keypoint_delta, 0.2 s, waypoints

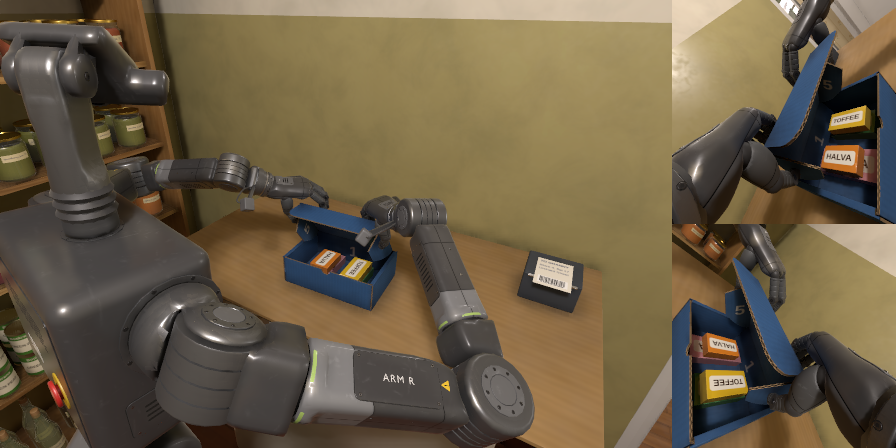R 94 450 759, 0 89 46, -42 -42 81, 48, tips 15 15 125, 21 78 126, 4 77 125, -13 78 121, -27 81 109. L -58 451 841, 37 89 26, -91 41 -11, 46, tips 15 -16 124, 21 -78 125, 4 -78 125, -13 -78 121, -27 -80 109. Base. Camera 1469, 0 49 87, 100 -1 0

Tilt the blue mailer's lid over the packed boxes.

R492526476507486535506479519t502503499i500499500m500500500r500500500l500500500 L485525480535482524504485513t502497500i500500500m500500501r500500500l500500500 B500500500
